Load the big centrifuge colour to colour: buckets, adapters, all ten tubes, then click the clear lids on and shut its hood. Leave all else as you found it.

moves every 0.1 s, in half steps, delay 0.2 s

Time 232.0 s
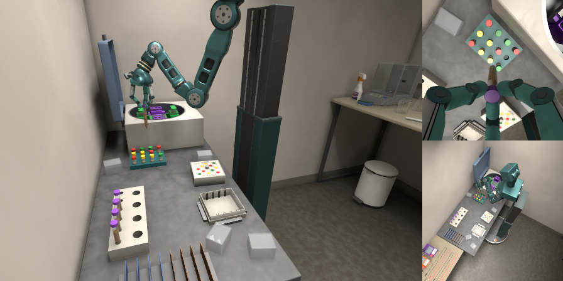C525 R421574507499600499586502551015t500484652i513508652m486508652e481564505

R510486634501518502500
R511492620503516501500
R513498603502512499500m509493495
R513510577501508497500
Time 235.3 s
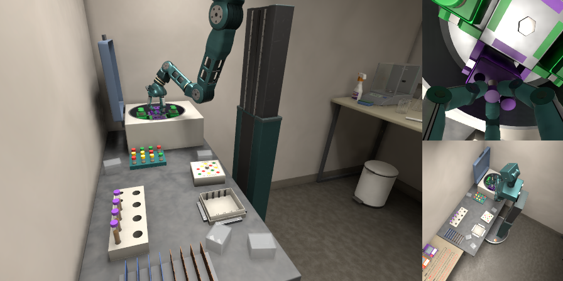C525 R425600555500600498595500532015t500484652i513508652m486508652e487563519

Rt500502499i498498499m502498499
Rt500499500i501500500m499500500
Rt500499500i501501500m499501500
Rt500498500i502501500m499501500
Rt500498500i502501500m498501500
Rt500496500i503502500m497502500
Rt500497500i503502500m497502500
Ri503502500
Rt500499500
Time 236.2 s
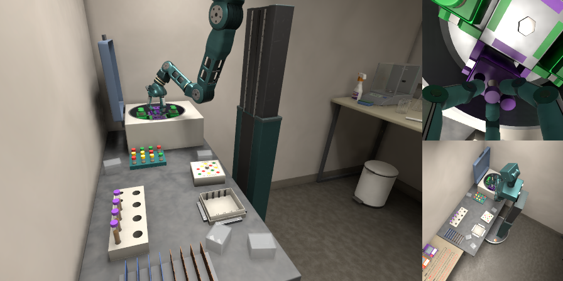C525 R425600555500600498595500532024t500479652i517510652m482510652e487563519

R500498500m499501500
R500488500
R500474500
R499456498
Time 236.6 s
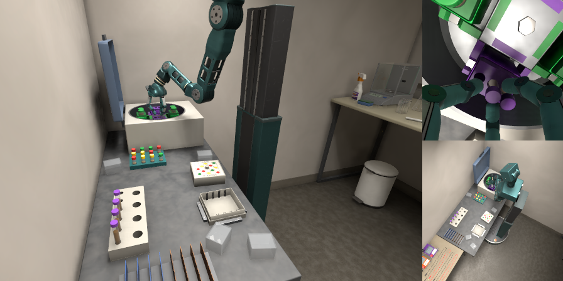C525 R425599555500600498595500532028t500478652i520511652m480511652e487563519

R499446492t500499500
R498448473500496500500t500503499i496497498m504497498
R498458451500494500500t500501500i499500500m501500500
R497470426500490500500t500502500i497498499m503498499
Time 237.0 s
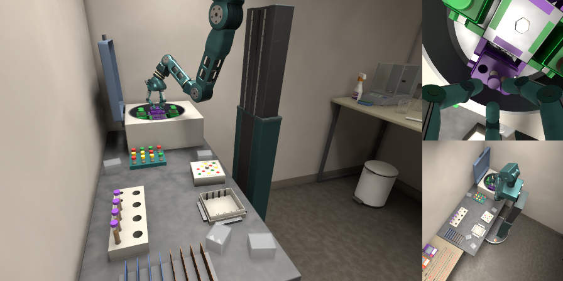C525 R425591554500600498595501532029t500477652i520511652m480511652e485562520

R497482405499488498500t500499501i502501501m499501501
R496494386499484498500
R494504376500484500500
R494508369500482500500
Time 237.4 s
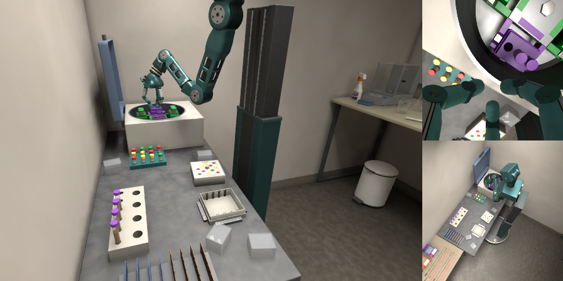C525 R424585535501600499591500541026t500478652i519511652m482510652e486564513

R495510367498482501500
R495512367498482501500
R495514369498484501500
R494514369498484501500
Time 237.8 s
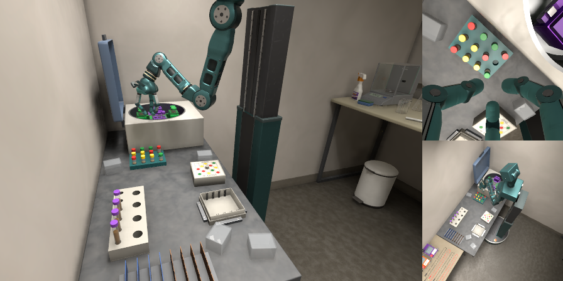C525 R423587507501600499585500552027t500478652i519511652m481511652e491567503

R493514367498482501500
R493514367498482501500
R495514367498482501500
R495516369498482501500
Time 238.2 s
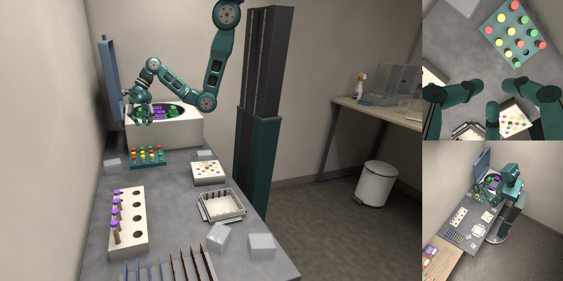C525 R423590483501600499579500561027t500478652i519511652m481511652e492567498

R494514369499482503500
R493514367499482503500
R493514367498482501500
R493518367498482501500
